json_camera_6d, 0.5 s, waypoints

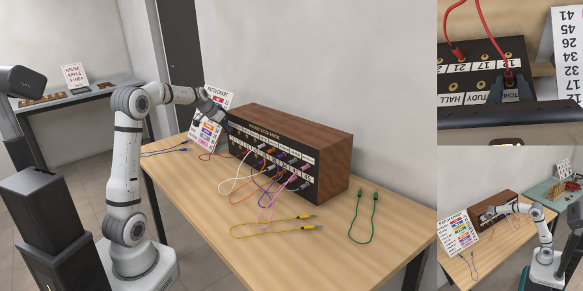R 42 -80 1369, 57 56 60, -53 -31 79, 24. Base. Camera 682, -11 -90 -43
{"arm": {"position": [0.042, -0.080, 1.369], "rotation": [-0.629, 0.769, -0.114, -0.526, -0.314, 0.791], "gripper": 0.024}, "base": [0.000, 0.000, 0.000]}

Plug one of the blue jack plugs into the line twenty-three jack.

{"arm": {"position": [0.001, -0.100, 1.338], "rotation": [-0.629, 0.768, -0.115, -0.527, -0.313, 0.790], "gripper": 0.024}, "base": [0.000, 0.000, 0.000]}
